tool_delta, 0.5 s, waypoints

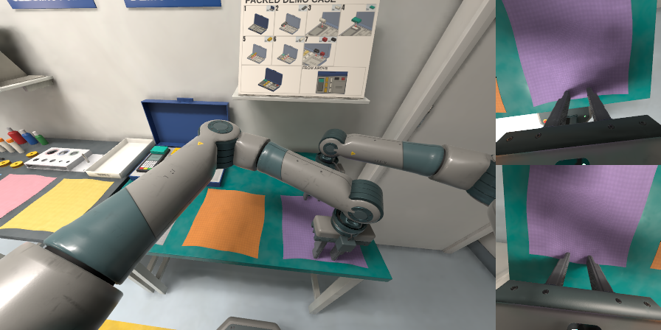R 260 539 435, 0 100 0, -99 0 10, 42. L 233 539 215, 0 100 0, 99 0 -10, 42. Base. Head 6 40. Camera 556, 0 65 76, 100 0 0

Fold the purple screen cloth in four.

R500500504500500500500 L500500504500500500500 B500500500 E500499
